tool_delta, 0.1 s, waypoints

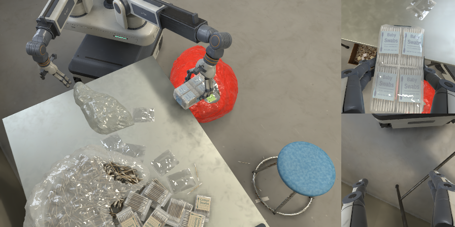R -609 1213 869, 0 100 0, 96 0 -27, 126, tips 0 -75 146, 12 74 147, -12 74 147. L 108 1009 678, -34 89 -30, -64 2 77, 88, tips 0 55 146, 12 -50 146, -12 -50 147. Camera 1597, 0 88 48, 100 0 0

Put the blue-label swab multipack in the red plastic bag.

R500500499500500500500 L415535469516502469486t500495500i500507500m500501500
